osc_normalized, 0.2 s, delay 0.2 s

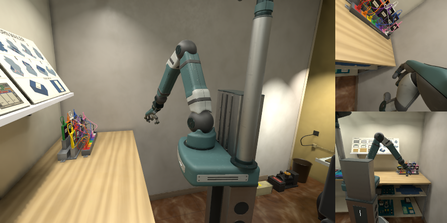R 285 -452 171, -22 -26 -94, 78 -62 0, 28, tips 17 17 106, 16 77 108, 6 44 74. Base. Camera 251 696 501, -6 -98 -20, -100 6 3

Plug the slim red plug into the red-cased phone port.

done
